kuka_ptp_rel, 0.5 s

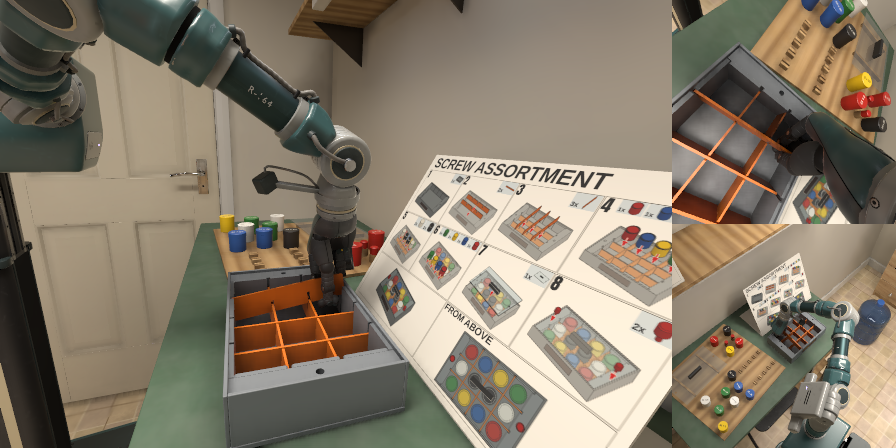R joints -55 116 21 82 130 -53 -90, 476 -459 925, 0 -39 -92, 14 91 -39, 0, tips 17 46 123, 26 55 127, 6 49 126, -10 42 53, -22 42 50. Torso joints 739. Base. Camera 283 -882 1162, 42 88 -25, 91 -42 3

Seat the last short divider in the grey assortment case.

PTP_REL {A1 -0.82, A2 -4.05, A3 2.50, A4 0.27, A5 1.80, A6 1.12, A7 -4.50}
GRIP(0.4)
SET_thumb({thumb_x -0.4, thumb_y -2.0, thumb_z 1.0})
SET_index({index_x -1.1, index_y -1.8, index_z -0.8})
SET_middle({middle_x 0.1, middle_y -0.8, middle_z -1.3})
SET_base({forward 0.1, left 0.0, turn_left -0.05})
